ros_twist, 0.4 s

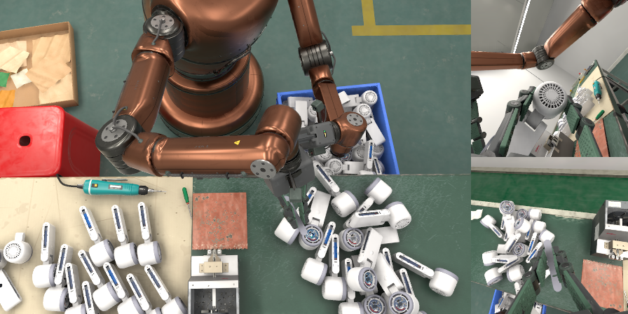R 735 -355 275, 49 -18 -85, -33 -94 1, 15. L 552 -262 194, -44 -85 29, -39 -11 -91, 59. Camera 759 -573 1293, -21 21 -96, 71 70 -1

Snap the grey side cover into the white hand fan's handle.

right_twist: {linear: {x: -0.138, y: 0.151, z: 0.004}, angular: {x: 0.02, y: -0.01, z: 0.71}}
right_gripper: {position: 0.011}
left_twist: {linear: {x: 0.000, y: 0.000, z: 0.000}, angular: {x: 0.00, y: 0.00, z: 0.00}}
left_gripper: {position: 0.050}
